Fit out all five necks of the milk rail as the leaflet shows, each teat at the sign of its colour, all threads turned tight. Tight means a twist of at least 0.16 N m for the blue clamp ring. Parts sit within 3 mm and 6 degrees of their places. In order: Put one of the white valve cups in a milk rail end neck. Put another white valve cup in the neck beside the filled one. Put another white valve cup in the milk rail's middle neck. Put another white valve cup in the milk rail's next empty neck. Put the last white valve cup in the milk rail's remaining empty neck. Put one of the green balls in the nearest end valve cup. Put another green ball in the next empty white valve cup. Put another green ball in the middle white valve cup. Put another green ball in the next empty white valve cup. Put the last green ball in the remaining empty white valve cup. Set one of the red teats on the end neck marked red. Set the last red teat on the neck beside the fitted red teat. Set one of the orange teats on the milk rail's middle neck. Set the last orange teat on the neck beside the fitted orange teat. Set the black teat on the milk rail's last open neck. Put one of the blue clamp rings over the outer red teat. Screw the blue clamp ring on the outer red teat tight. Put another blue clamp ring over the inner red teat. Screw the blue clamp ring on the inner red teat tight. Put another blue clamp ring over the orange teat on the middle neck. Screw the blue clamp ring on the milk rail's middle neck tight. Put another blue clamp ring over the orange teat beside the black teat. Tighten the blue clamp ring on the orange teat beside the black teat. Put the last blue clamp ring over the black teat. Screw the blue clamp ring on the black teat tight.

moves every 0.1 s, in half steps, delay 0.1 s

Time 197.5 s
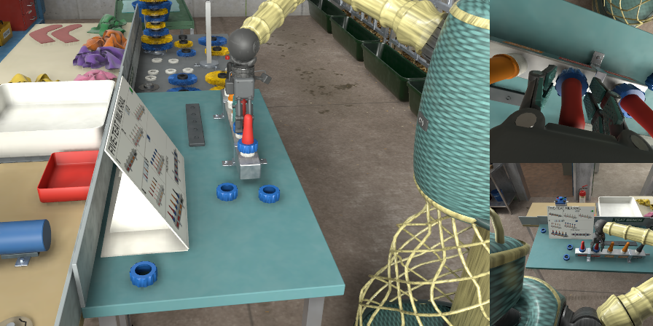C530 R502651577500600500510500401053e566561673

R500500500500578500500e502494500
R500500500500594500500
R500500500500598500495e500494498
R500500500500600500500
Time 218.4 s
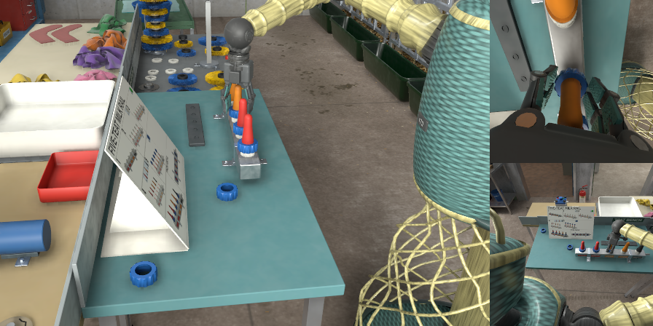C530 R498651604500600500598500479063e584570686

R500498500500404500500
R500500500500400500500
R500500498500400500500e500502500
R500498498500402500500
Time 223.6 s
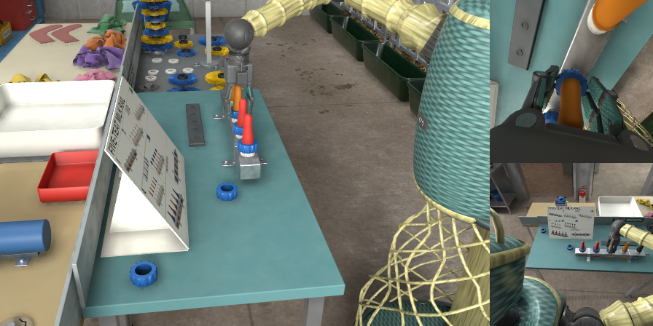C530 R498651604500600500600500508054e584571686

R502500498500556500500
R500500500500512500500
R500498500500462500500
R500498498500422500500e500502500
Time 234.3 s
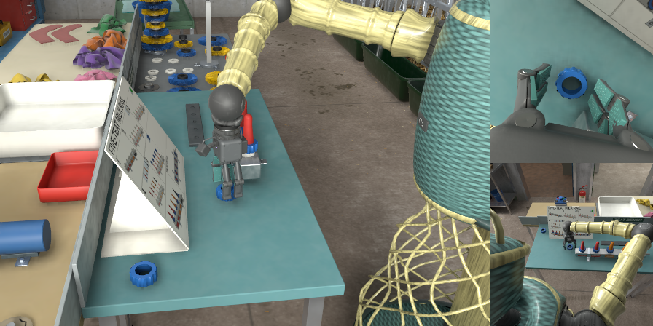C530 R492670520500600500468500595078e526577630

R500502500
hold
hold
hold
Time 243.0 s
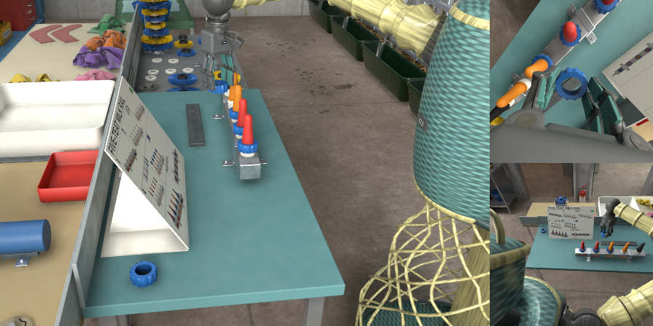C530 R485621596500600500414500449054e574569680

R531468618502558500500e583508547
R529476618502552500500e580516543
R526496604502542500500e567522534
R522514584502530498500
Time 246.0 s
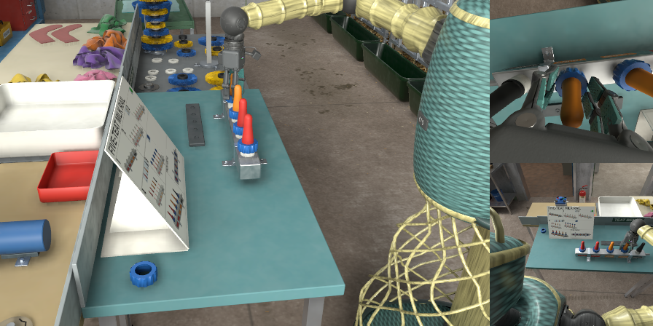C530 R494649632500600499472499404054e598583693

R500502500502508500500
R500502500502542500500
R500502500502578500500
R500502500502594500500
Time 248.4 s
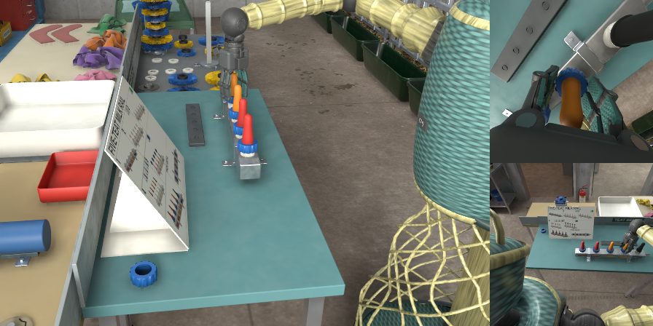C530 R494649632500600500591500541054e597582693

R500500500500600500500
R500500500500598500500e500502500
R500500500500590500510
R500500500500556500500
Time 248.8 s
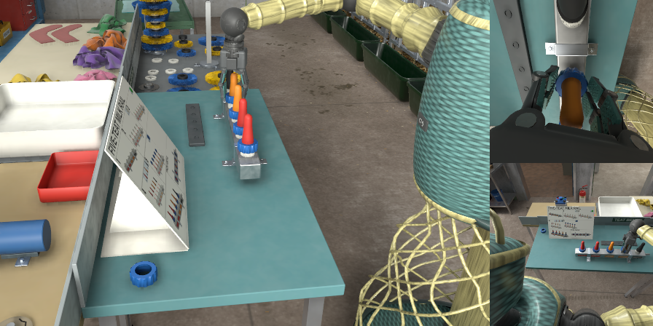C530 R494649632500600500595500468054e597582693

R500500498500512500500
R502498498500462500500
R502498498500422500500e500502500
R500498498500404500500
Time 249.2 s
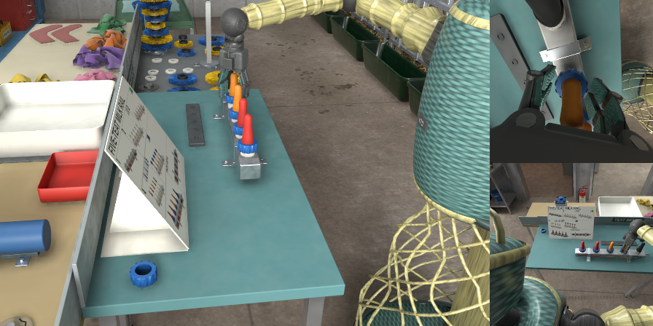C530 R495649632500600500598500481064e597582693

R500500498500400500500
R500500498500402502500e500504500
R500498498500402502500
R502498500500402500500
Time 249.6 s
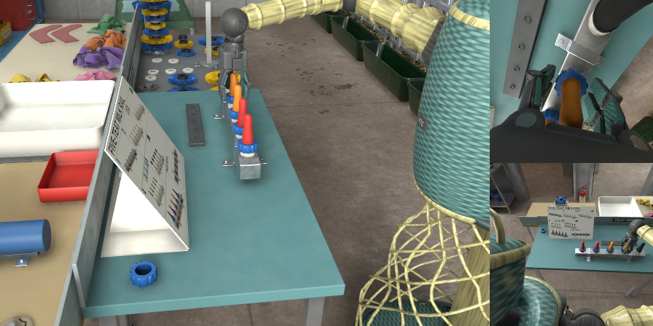C530 R494650632500600500589500546064e598582693

R500500498500400500500e496504498
R500500498500402500500
R502500500500402500500
R500498500500402500500
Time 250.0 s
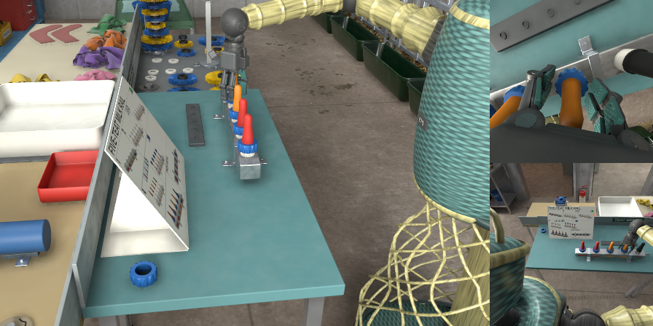C530 R494650632500600500532500595064e598582693

R500498498500402500500e496504498
R500498498500400500500
R502500500500402500500
R502498498500402500500
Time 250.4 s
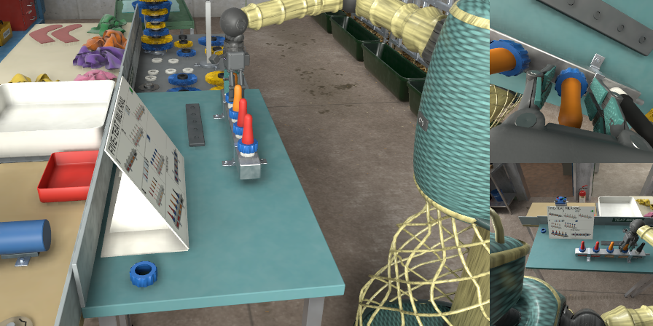C530 R494650632500600500458500591064e597582693

R500498498500402500500e502506502
R500500498500400502500
R500500500500400500500
R500498500500402500500
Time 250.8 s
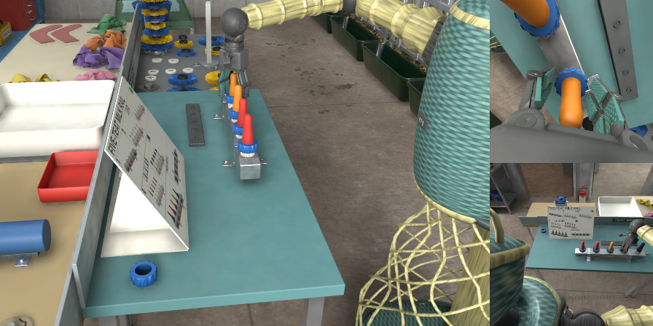C530 R494650632500600500407500537064e597582693

R500498498500402500500e500502500
R502498498500402500500
R502500498500402500500
R500498498500402500500e502504502
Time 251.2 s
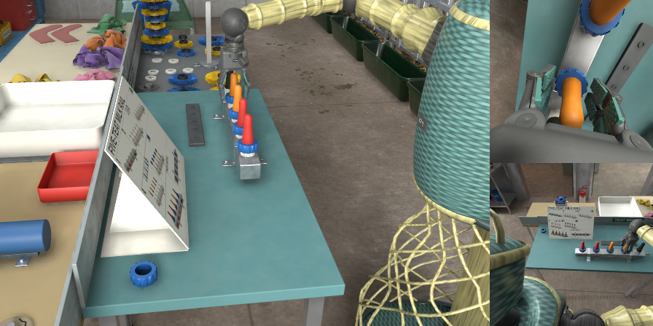C530 R495650632500600500407500463064e597582693

R500498498500402500500
R500500500500402500500
R500500498500410500485
R500498498500444500500
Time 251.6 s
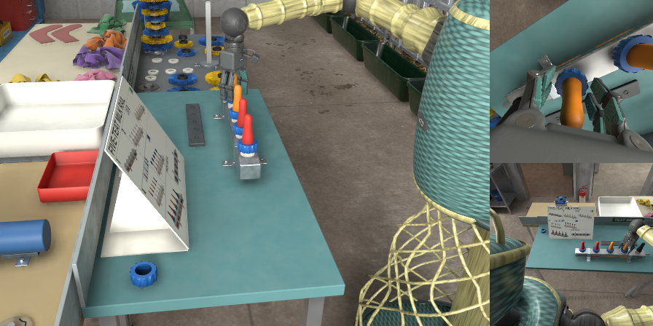C530 R494650632500600500457500410064e597582693

R500498498500488500500
R502498500500538500500e500506500
R502498500500578500500
R500498500500594500493
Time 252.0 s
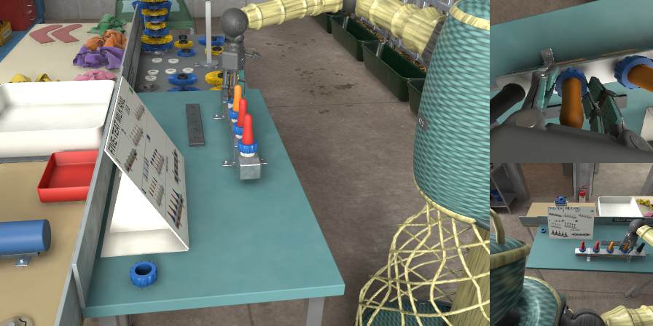C530 R494650632500600500453500412054e597583693

R500498500500600500504
R500498498500600500500e502506502
R500498500502600500500
R500498500502598500500
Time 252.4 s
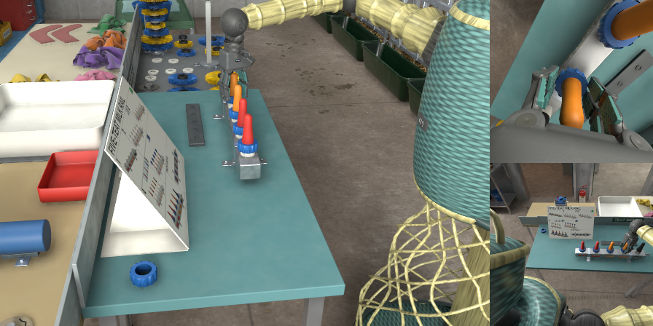C530 R494650632500600500405500469054e597583693

R500498500500598500500
R500498500500600500500
R500498500502600500500e500500500
R500498498502598500500
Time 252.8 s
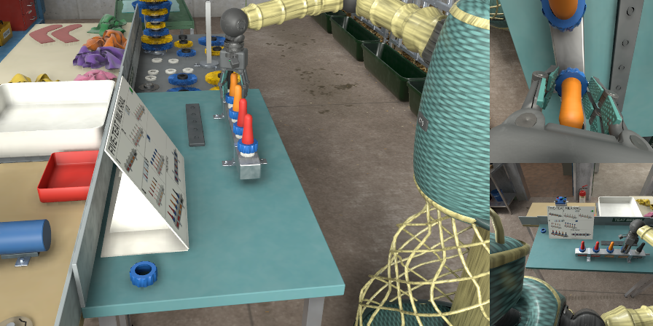C530 R494650632500600500410500543054e597582693

R500498498500598500500
R500498500500598500500e500500500
R500498500502600500500
R500498500500600500500
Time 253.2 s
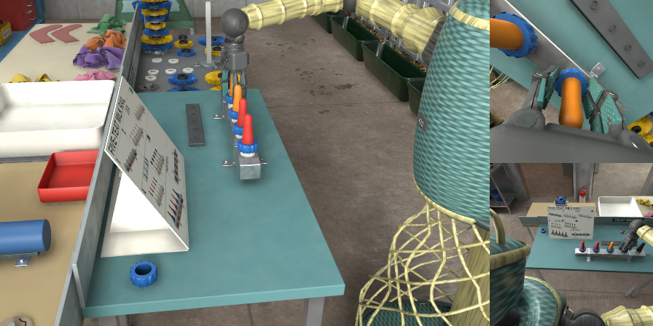C530 R495650632500600500473500596054e597582693

R500498500500598500500e500502500
R500498500502598500500
R500498500500598500500
R500498500500600500500e500502500
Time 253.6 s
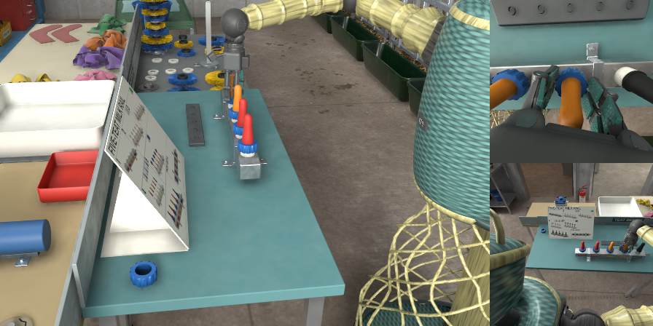C530 R495650632500600500538500593054e598582693

R500498500502598500500
R500498500500598500500
R500498500500600500500
R500498500502600500500e496502498
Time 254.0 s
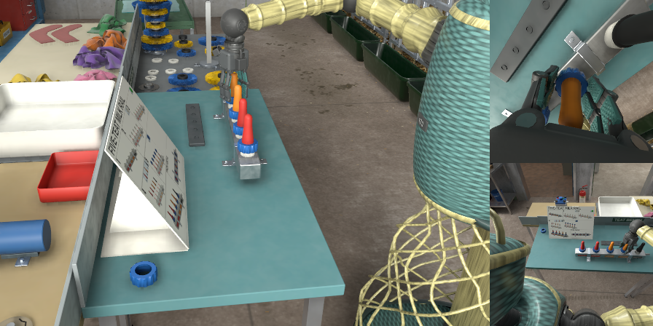C530 R494650632500600500591500541054e598582693

R500498500502598500500
R500498500500596500500
R500498500500590500500
R500498500500556500500
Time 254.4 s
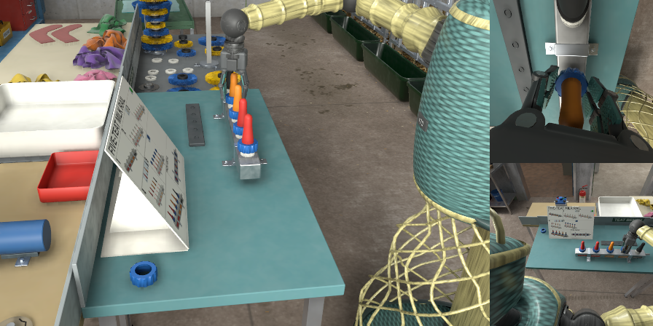C530 R494650632500600500595500468054e597581693

hold
hold
hold
R500498500500500500510
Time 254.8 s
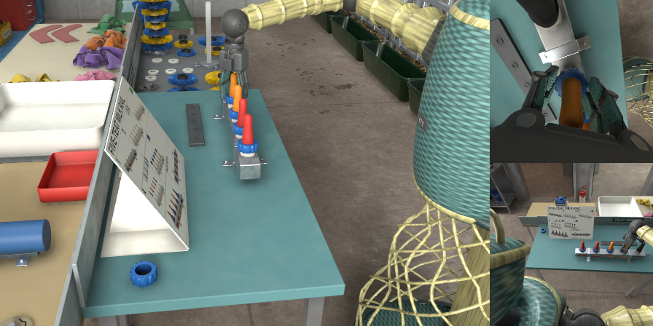C530 R494650632500600500588500453054e597581693

R500498500500494500509e502508502
R500498500500458500500
R502500498500420498500
R500498498500404500500
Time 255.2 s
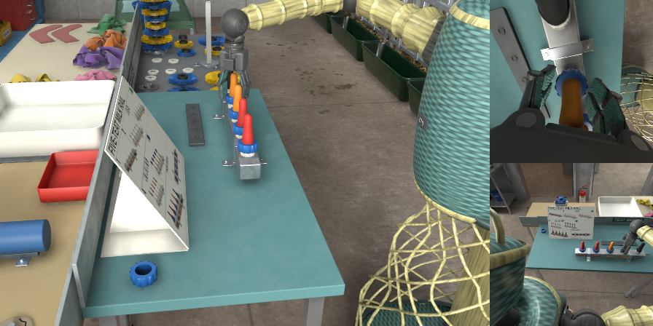C530 R494650632500600500598500482064e597582693

R500500498500402500500e502504502
R502500498500402500500
R502500500500400500500
R500498498500402500500
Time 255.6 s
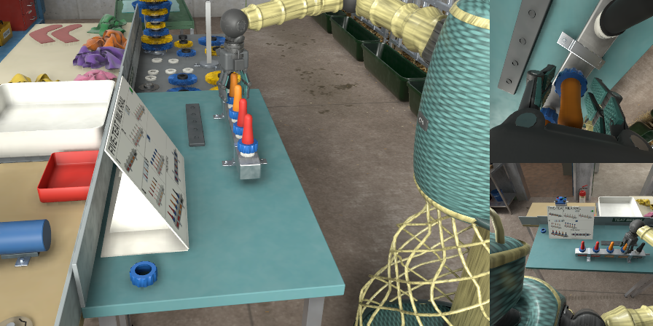C530 R495650632500600500583500555064e598582693

R500498498500402500500e500502500
R500500498500402500500
R500500500500402500500
R500498498500402500500e502504502
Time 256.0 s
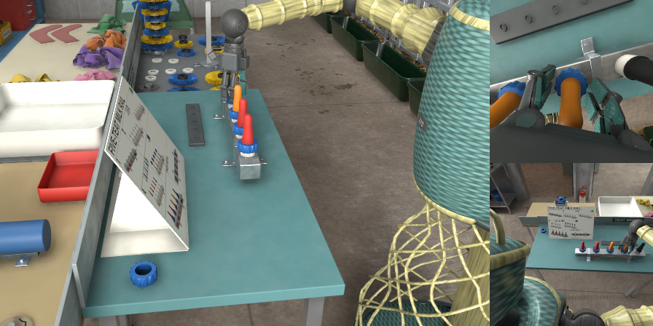C530 R494650632500600500523500597064e597582693

R502498498500400500500
R502500498500402500500
R500498498500402500500
R500498498500400500500e502504502
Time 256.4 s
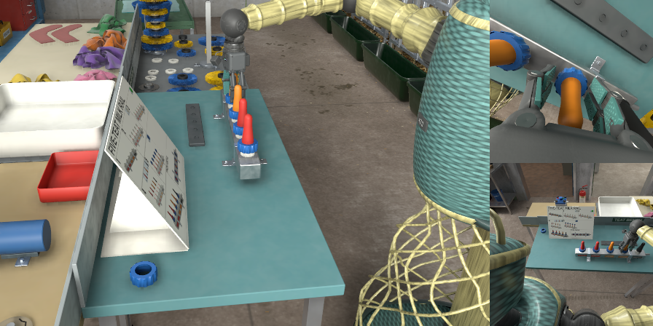C530 R494650632500600500450500587064e597582693

R500498498500400500500
R502500500500402500500
R500498500500402502500
R500498498500402500500e502504502
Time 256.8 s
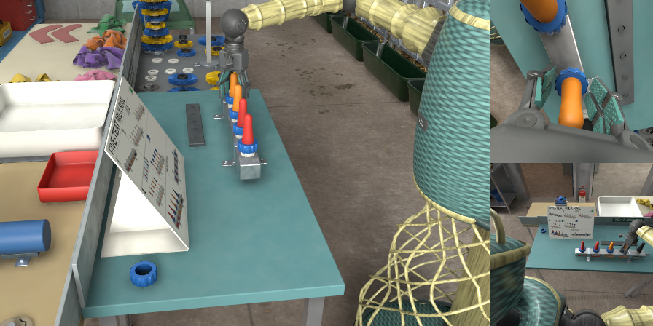C530 R494650632500600500404500528064e597582693

R500500498500402500500
R500500498500402500500
R502498500500402500500
R502498498500400500500e500502500
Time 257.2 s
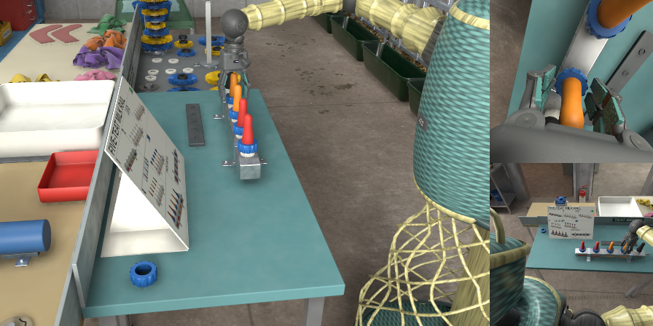C530 R495650632500600500411500454064e597582693

R500498498500402500500
R500500500500402500500
R500498500500410500486e502506502
R500498498500444500500
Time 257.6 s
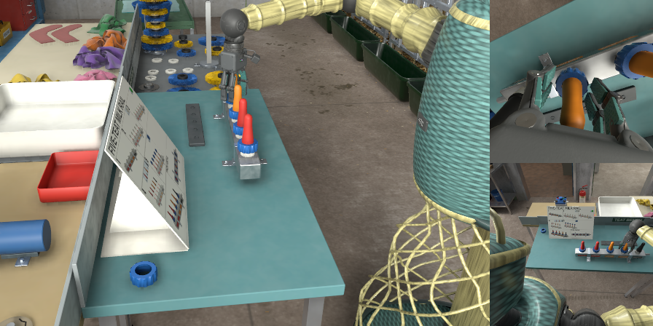C530 R494650632500600500465500406063e597583693

R500500498500488500500
R500500500500538500500
R500500500500578500500
R500500500500596500495
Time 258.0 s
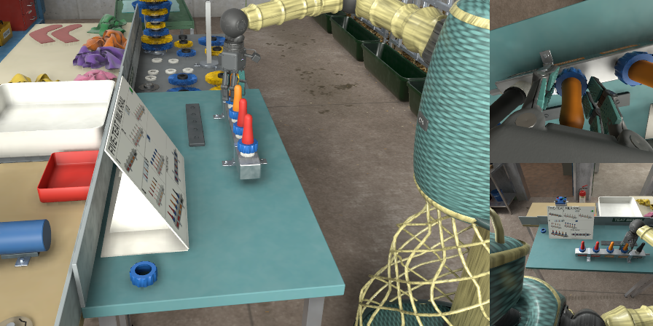C530 R494650632500600500445500416053e597583693

R500500500500600500500e500504500
R500500500500600500500
R500500500500600500500
R500500500502598500500
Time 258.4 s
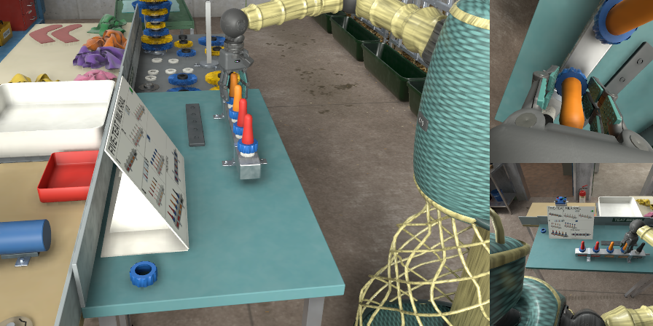C530 R494650632500600500403500478053e597583693

R500500500502598500500e500500500
R500500500500598500500
R500500500500598500500
R500500500502600500500e496502498
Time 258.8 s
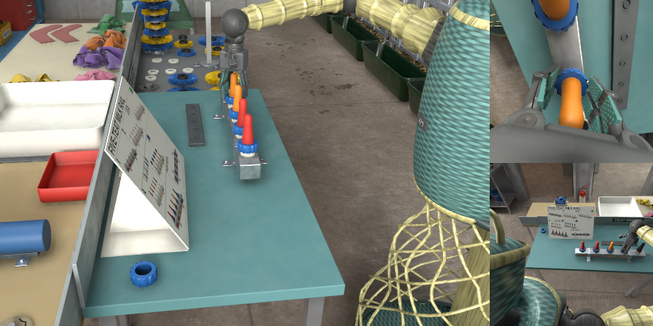C530 R494650632500600500414500550053e598582693

R500500500502600500500
R500500500500598500500
R500500500500598500500
R500500500500600500500e500502500
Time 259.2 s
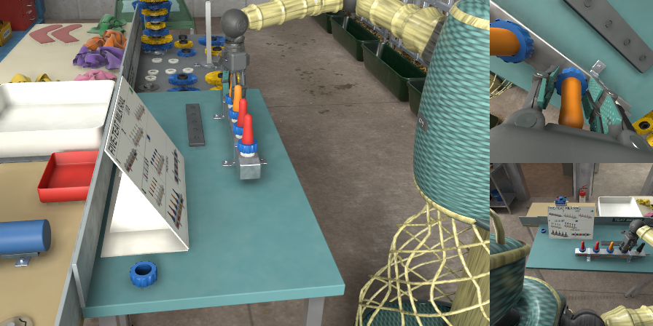C530 R494650632500600500472500596053e597582693

R500500500500598500500
R500500500500598500500
R500500500500600500500e500500500
R500500500500600500500
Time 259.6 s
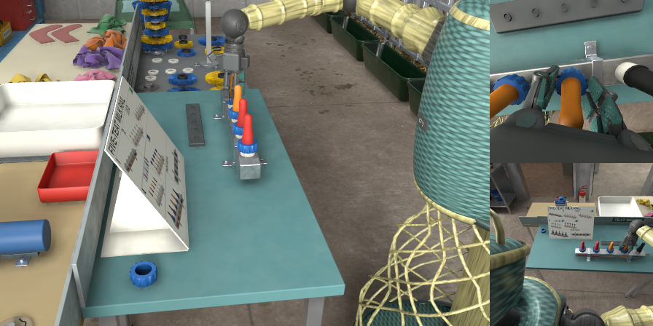C530 R494650632500600500554500584053e597582693

R500500500500598500500
R500500500500598500500e500500500
R500500500500600500500
R500500500500600500500e500502500
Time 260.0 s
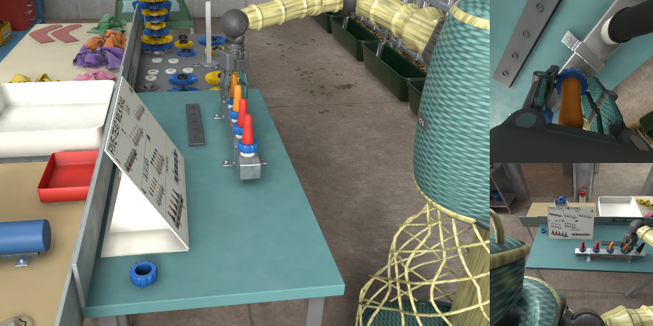C530 R494650632500600500594500533053e597582693

R500500500500600500500
R500500500500598500500
R500500500500588500510e500500500
R500500500500556500500
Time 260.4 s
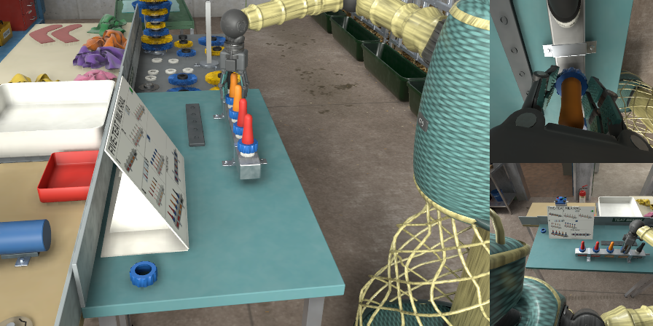C530 R494651632500600500592500461055e597582693

R500500500500512500500
R502500498500460500500
R502498498500422500500e500502500
R500498498500404500500
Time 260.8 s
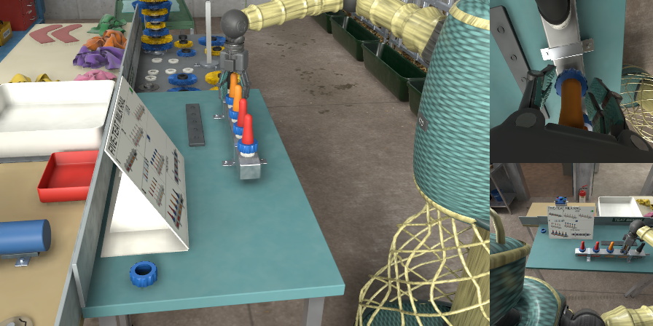C530 R495651632500600500598500483063e598582693

R500500498500402500500
R500500498502402500500e498506500
R500498498502402500500
R502500498500402500500
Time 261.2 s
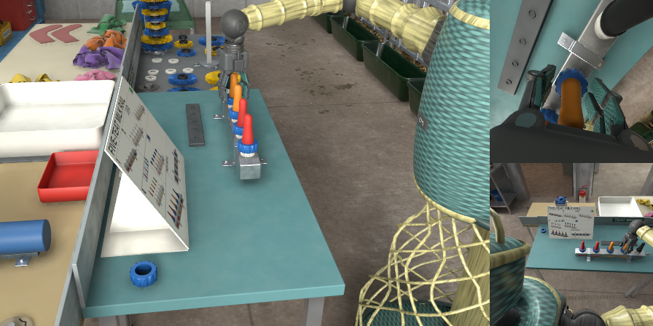C530 R494651632500600500583500555063e597583693

R502500498500402500500
R500498500500400500500
R500498498500402500500e500502500
R500498498500402500500
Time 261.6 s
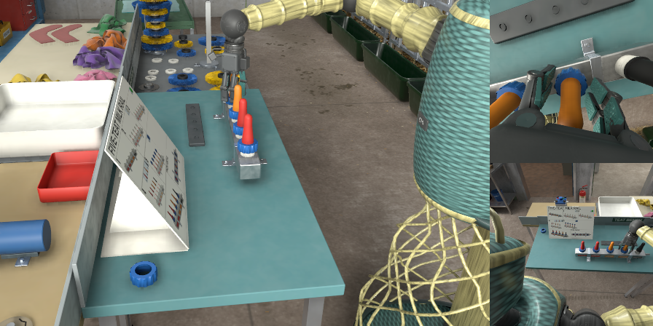C530 R494651632500600500523500597063e597582693

R500500500500400500500
R500498500500402500500e500502500
R502498498500402500500
R502500498500402500500
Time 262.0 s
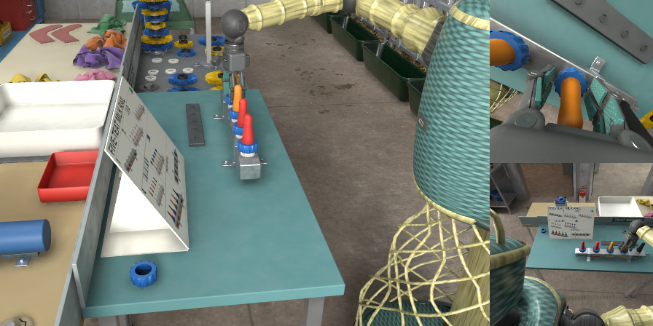C530 R494651632500600500449500586063e597582693

R500500498500402500500e496504498
R500498498500402500500
R500500500500402500500
R500498498500400500500
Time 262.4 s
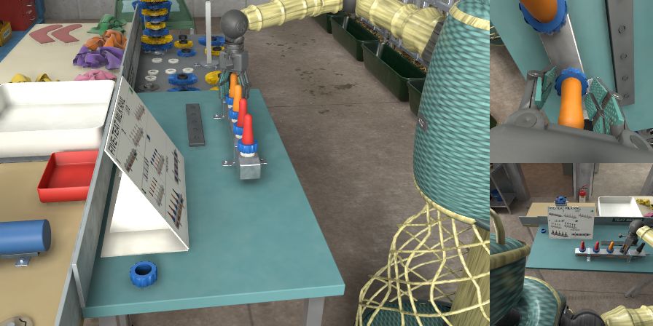C530 R494651632500600500404500527063e597582693

R500498498500402500500e502506502
R500498498500402500500
R502500500500402500500
R502498498500402500500
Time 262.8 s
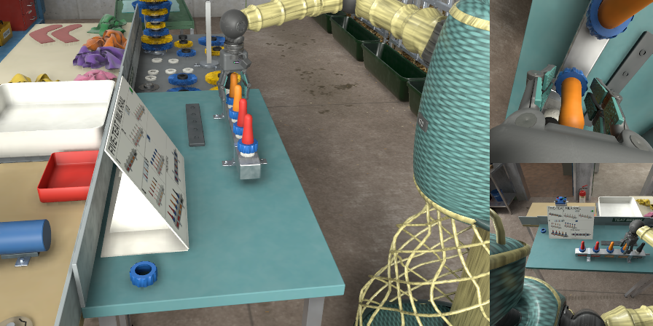C530 R494651632500600500411500454063e597583693

R500498498500402500500e502504502
R500498498500402500500
R500500500500410500500
R500500500500444500500
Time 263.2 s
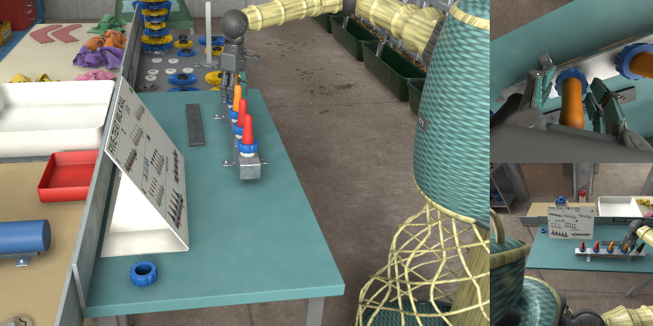C530 R494651632500600500465500406063e597583693

hold
hold
hold
R500498498500500500486
R502498498500506500500
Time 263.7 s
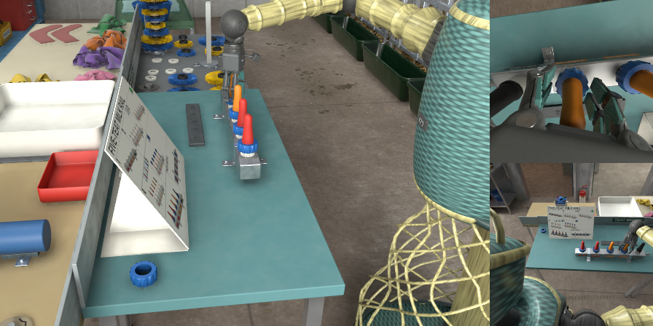C530 R494651632500600500473500404063e597583693

R502498498500540500500
R502500500500578500500e500504500
R502500498500596500500
R502500498500598500494
